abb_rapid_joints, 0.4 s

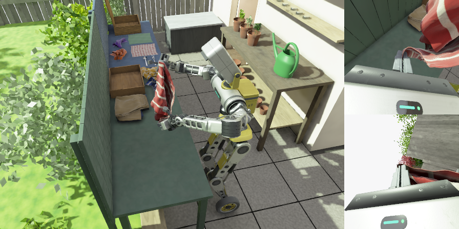R joints 75 47 -47 110 -2 13 174, 443 -62 1421, 22 82 53, 43 40 -81, 2. L joints 136 46 -139 118 99 -16 5, 492 99 1105, 52 -59 -61, -82 -55 -16, 2. Torso joints 440. Base. Camera 591 1146 2112, -12 -74 -66, -98 19 -3
T_ROB_R: MoveAbsJ [75.1,47.0,-46.7,110.5,-2.4,12.8,173.6], vmax, fine, tool0;
T_ROB_R: g_MoveTo 1.8;
T_ROB_L: MoveAbsJ [136.1,46.3,-138.5,117.9,99.0,-15.7,4.6], vmax, fine, tool0;
T_ROB_L: g_MoveTo 1.9;
Set_torso [439.9];
Set_base [0.0,0.0,0.0];

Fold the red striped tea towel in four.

T_ROB_R: MoveAbsJ [74.7,46.6,-46.2,110.5,13.1,11.4,173.8], vmax, fine, tool0;
T_ROB_R: g_MoveTo 0.2;
T_ROB_L: MoveAbsJ [136.1,46.3,-138.6,117.9,99.0,-15.6,4.6], vmax, fine, tool0;
T_ROB_L: g_MoveTo 0.0;
